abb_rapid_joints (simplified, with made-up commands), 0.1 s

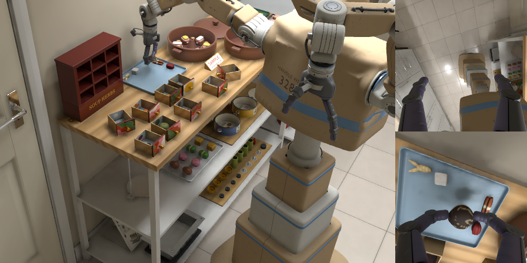R joints -13 109 -67 58 -11 49 -122, 86 -790 57, 0 -1 -100, -86 -51 0, 41, tips 0 -29 130, 0 28 131. L joints 163 -1 -147 78 -66 81 -123, 364 187 418, 0 0 -100, 0 -100 0, 126, tips 0 75 146, 0 -74 147. Torso joints 547. Base. Camera 1266 681 1158, -56 -55 -62, -72 69 4
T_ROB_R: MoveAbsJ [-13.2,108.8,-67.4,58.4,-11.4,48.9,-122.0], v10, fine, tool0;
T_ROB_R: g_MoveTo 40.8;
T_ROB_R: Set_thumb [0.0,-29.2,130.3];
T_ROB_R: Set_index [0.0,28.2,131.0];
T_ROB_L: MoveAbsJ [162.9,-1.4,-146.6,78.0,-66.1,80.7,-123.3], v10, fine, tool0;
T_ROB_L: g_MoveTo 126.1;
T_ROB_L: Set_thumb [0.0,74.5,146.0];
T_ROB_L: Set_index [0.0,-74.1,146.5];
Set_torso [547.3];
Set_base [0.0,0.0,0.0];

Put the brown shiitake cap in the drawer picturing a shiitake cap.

T_ROB_R: MoveAbsJ [-2.7,115.8,-78.8,71.6,-9.1,43.5,-122.5], v600, fine, tool0;
T_ROB_R: g_MoveTo 25.9;
T_ROB_R: Set_thumb [0.0,-25.1,129.1];
T_ROB_R: Set_index [0.0,20.2,128.0];
T_ROB_L: MoveAbsJ [162.9,-1.4,-146.4,78.1,-66.1,80.7,-123.2], v10, fine, tool0;
